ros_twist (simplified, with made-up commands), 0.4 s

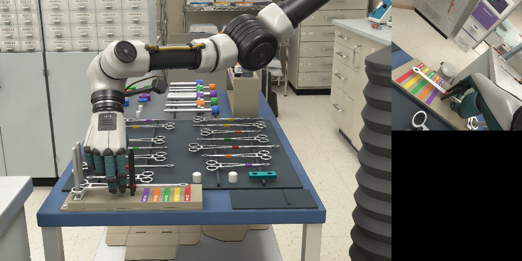R 536 -474 38, 0 0 -100, 77 63 0, 8, tips 15 35 124, 23 57 125, 6 58 125, -10 43 56, -22 42 51. Base. Camera 1166 154 426, -78 -55 -31, -57 82 -1

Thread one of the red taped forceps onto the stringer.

twist: {linear: {x: 0.000, y: 0.000, z: -0.005}, angular: {x: 0.00, y: 0.00, z: 0.00}}
gripper: {position: 0.000}
thumb: {thumb_x: 0.000, thumb_y: 0.000, thumb_z: 0.000}
index: {index_x: 0.000, index_y: 0.000, index_z: 0.000}
middle: {middle_x: 0.000, middle_y: 0.000, middle_z: 0.000}
ring: {ring_x: 0.000, ring_y: 0.000, ring_z: 0.000}
little: {little_x: 0.000, little_y: 0.000, little_z: 0.000}
cmd_vel: {linear: {x: 0.000, y: 0.000}, angular: {z: 0.000}}
